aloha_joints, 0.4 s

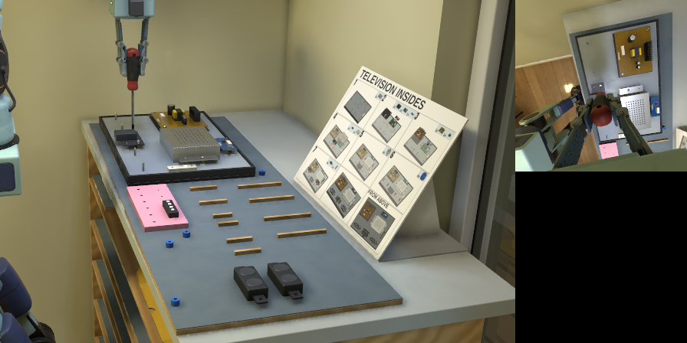R joints -68 20 -35 101 13 63 -65, 384 298 214, 0 0 -100, 100 7 0, 30. Torso joints 396. Base. Camera 57 -1533 644, 32 88 -35, 95 -32 4
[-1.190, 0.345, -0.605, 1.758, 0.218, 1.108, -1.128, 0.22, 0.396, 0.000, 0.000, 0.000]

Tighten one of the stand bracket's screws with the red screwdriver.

[-1.047, 0.319, -0.426, 1.759, 0.155, 1.095, -1.915, 0.12, 0.397, 0.000, 0.000, 0.000]
